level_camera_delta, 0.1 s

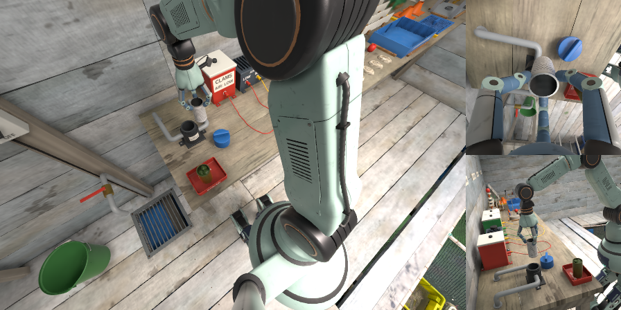R -138 435 449, 2 100 0, 30 0 -95, 44, tips 0 -30 146, 27 15 146, -26 15 146. Base. Camera 645, 0 89 46, 100 0 0

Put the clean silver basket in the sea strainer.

R459503486500490500485t500516494i480489491m520488491 B500500500
